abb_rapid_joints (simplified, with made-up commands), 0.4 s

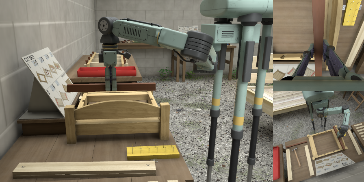R joints -72 105 76 105 -108 -100 -36, 671 136 222, 0 1 -100, 0 100 1, 23. Torso joints 594. Base. Camera 639 1213 489, -7 -96 -26, -100 7 -1
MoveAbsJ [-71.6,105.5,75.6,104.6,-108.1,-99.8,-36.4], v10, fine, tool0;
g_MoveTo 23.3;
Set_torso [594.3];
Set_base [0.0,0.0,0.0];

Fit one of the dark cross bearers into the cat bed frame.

MoveAbsJ [-67.7,105.7,76.5,116.2,-109.9,-95.2,-51.0], v300, fine, tool0;
g_MoveTo 12.2;
Set_base [-0.1,0.2,0.0];
